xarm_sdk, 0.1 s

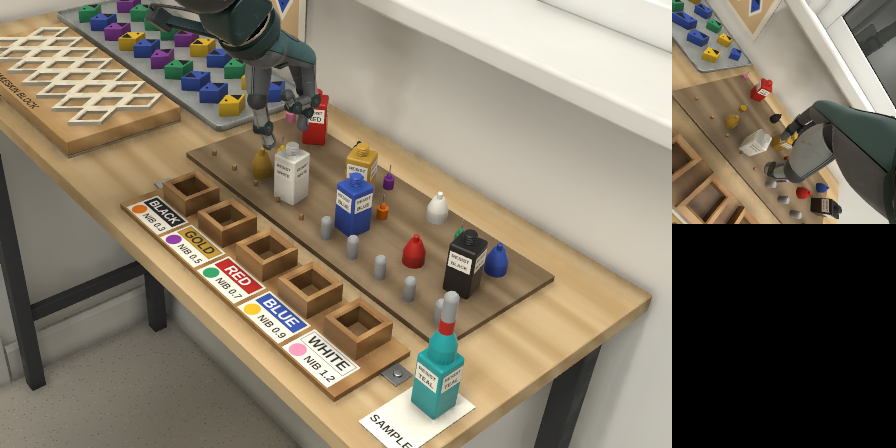R 643 114 121, 3 -10 -99, 95 31 -1, 26, tips 15 19 124, 15 76 125, 6 44 74. Camera 208 -632 606, 46 67 -58, 84 -53 6
arm.set_servo_cartesian([642.8, 113.9, 121.3, -179.7, 6.1, 108.3])
arm.set_gripper_position(231)
arm.move_thumb(15.1, 18.5, 124.2)
arm.move_index(15.4, 75.6, 125.1)
arm.move_middle(6.2, 43.6, 74.4)

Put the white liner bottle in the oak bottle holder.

arm.set_servo_cartesian([661.3, 133.0, 106.2, -179.7, 7.6, 111.8])
arm.set_gripper_position(233)
arm.move_thumb(15.3, 18.3, 124.2)
arm.move_index(15.3, 75.8, 125.1)
arm.move_middle(6.2, 43.6, 74.5)
